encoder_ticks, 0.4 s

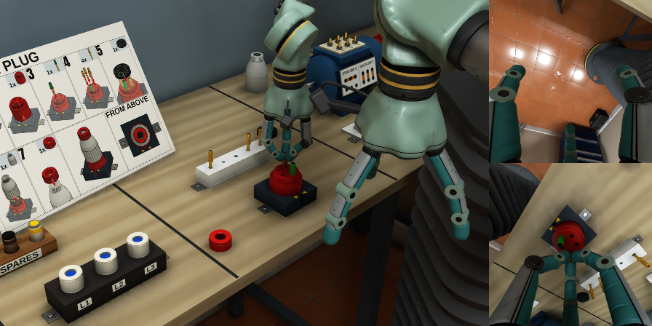R joints 98 35 -115 113 -115 82 -87, 446 -156 96, -1 0 -100, 77 -64 0, 2, tips 0 -9 145, 9 5 145, -7 4 145. L joints 108 62 -86 117 -120 131 -80, 402 316 305, 0 0 -100, 0 -100 0, 142, tips 0 82 147, 71 -41 147, -71 -41 147. Torso joints 429. Camera 613 891 729, -7 -85 -53, -100 7 2
3161,2441,743,3329,738,2979,1057,2,0,-9,145,9,5,145,-7,4,145,3281,2753,1069,3377,680,3534,1136,142,0,82,147,71,-41,147,-71,-41,147,429

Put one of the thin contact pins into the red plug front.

3155,2440,741,3329,731,2974,1063,0,0,-1,141,-1,-1,139,3,-1,139,3281,2753,1069,3377,680,3534,1136,142,0,82,147,71,-41,147,-71,-41,147,429
